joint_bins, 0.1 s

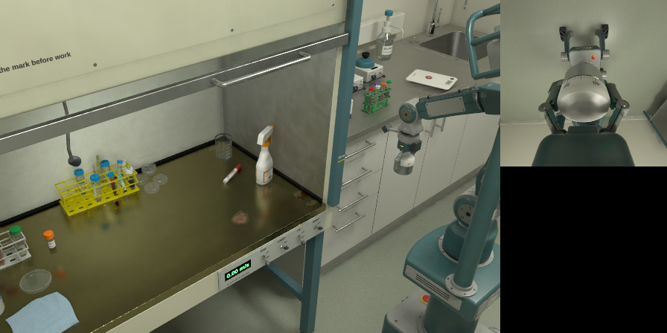R joints -1 -15 134 0 61 2, 294 10 1024, -1 -1 -100, 0 -100 1, 61. Base. Camera -496 1291 1941, 66 -52 -55, -62 -78 0

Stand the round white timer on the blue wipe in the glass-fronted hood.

128 128 128 128 128 128 202 127 133 128
